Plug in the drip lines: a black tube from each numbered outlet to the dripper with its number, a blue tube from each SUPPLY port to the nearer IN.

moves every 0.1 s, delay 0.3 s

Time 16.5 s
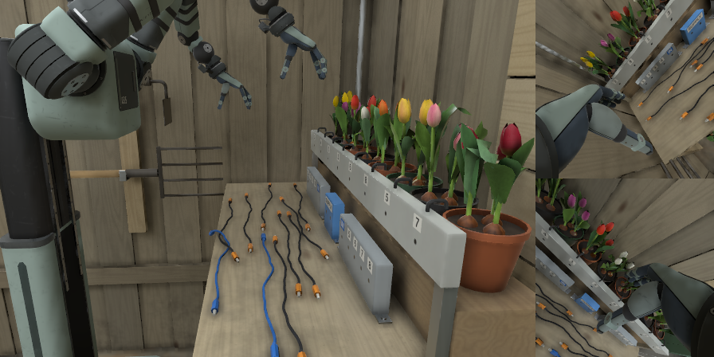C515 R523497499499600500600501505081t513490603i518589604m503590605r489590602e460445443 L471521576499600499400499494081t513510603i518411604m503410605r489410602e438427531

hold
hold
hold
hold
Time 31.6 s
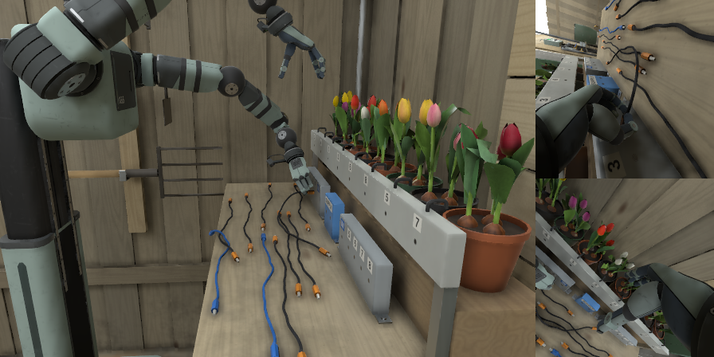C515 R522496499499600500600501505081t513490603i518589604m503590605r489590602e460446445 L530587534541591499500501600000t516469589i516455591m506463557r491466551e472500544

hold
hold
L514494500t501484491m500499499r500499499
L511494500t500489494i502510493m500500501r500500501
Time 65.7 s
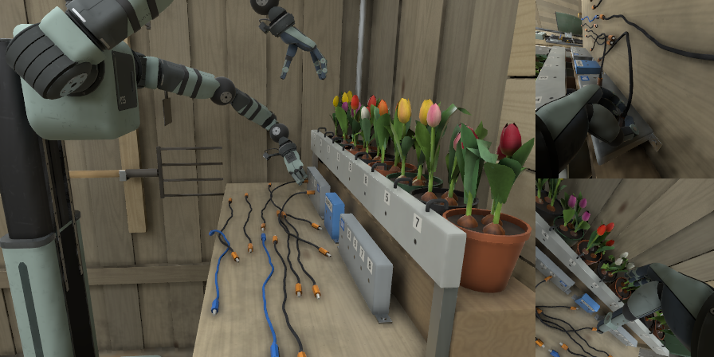C515 R523497499499600500600501505081t513490603i518589604m503590605r489590602e460446445 L529589569548587512495489599006t515475590i516450589m505463560r492466553e463506564

L483485497
L483488497500495500500e507474491
L484492496499490499500e505473491
L482493496499485499500e505475488
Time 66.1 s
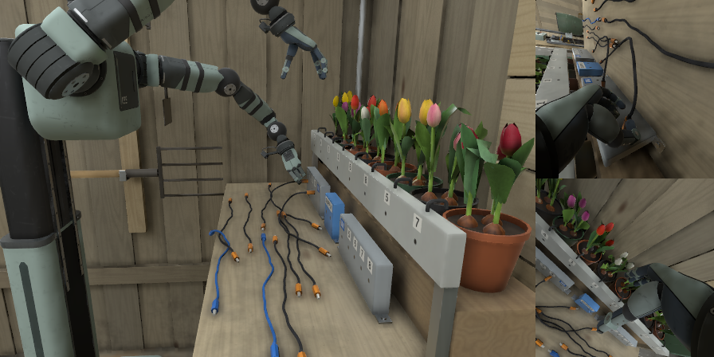C515 R523497499499600500600501505081t513490603i518589604m503590605r489590602e460445444 L526586568548587512495489599014t514478590i514442592m505463562r492466556e466498560

L479494497499483499500e504478488
L477494498499482498500
L477493500499482498500
L481493503499482498500
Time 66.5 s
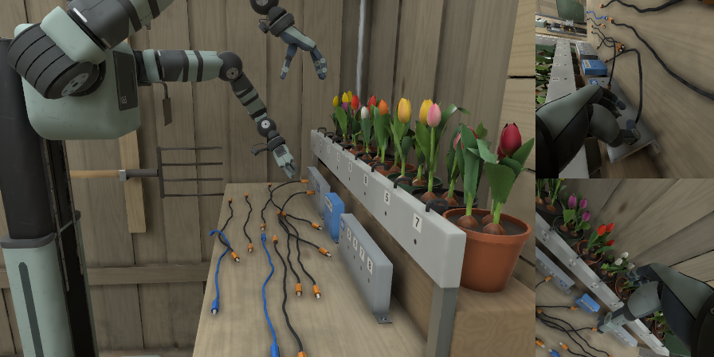C515 R523497499499600500600501505081t513490603i518589604m503590605r489590602e460445444 L519582567547586518482490598013t514478591i514443591m505463562r492466556e468486555

L487494505499482498500
L492495509499482498500
L494495514500482498500
L494495517500481498500
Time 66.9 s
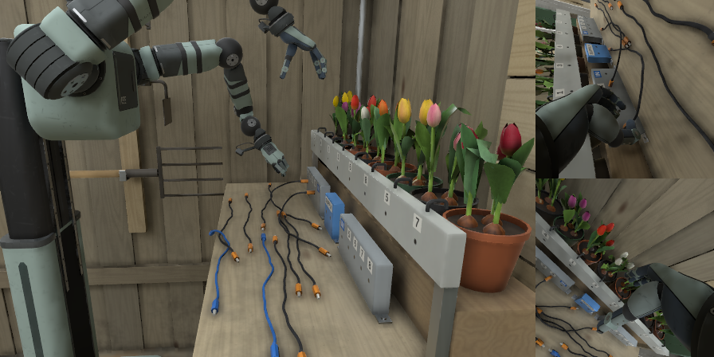C515 R523497499499600500600501505081t513490603i518589604m503590605r489590602e460445445 L510579568544585529456492590013t514478591i514443591m505463562r492466556e469477552

L494497519500481498500
L494499519500482498500
L495502518500482498500
L495506517500482498500
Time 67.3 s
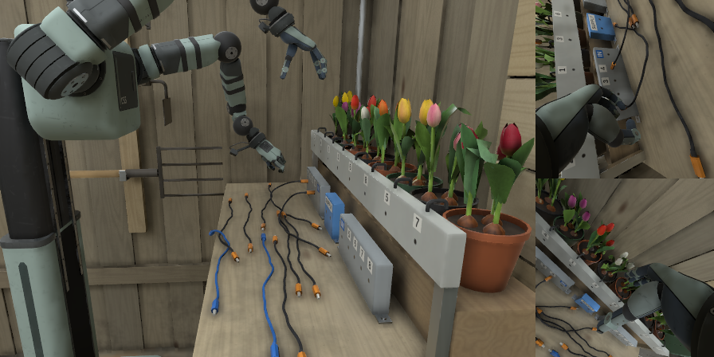C515 R523497499499600500600501505081t513490603i518589604m503590605r489590602e460445445 L507578574537584539433494574013t514478591i514443591m505463562r492466556e468473553

L496509515501482498500
L496511514501482499500
L496511513501482498500
L496512514501481498500
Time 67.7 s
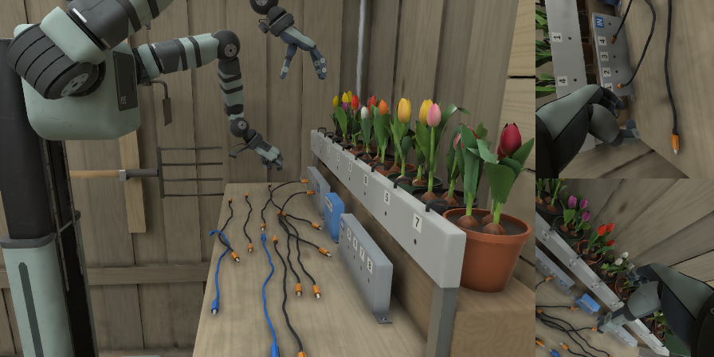C515 R523497499499600500600501505081t513490603i518589604m503590605r489590602e460445445 L505579582527583548416497554013t514478591i514443591m505463562r492466556e467472554

L496513515501481498500
L496512515501482498500
L496511514501484499500
L497508511501488499500
